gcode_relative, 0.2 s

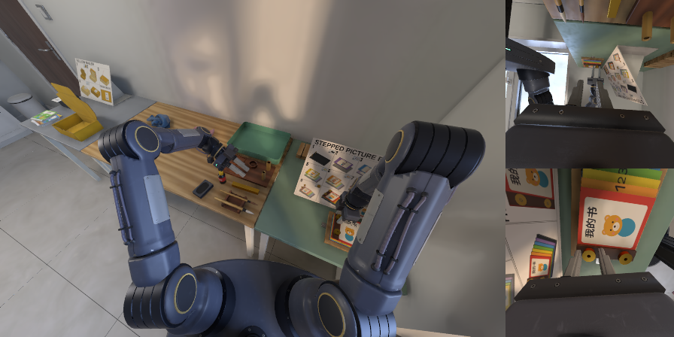R 384 -349 821, 0 -1 -100, -99 15 0, 31. L 494 73 964, -32 -80 -50, 93 -38 0, 24. Base. Head 4 50. Camera 50 5 1518, 64 5 -77, 7 -100 0

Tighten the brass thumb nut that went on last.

T1 G91 G1 X0.8 Y-0.1 Z0.4 A0.0 B0.3 C24.4 S31.4
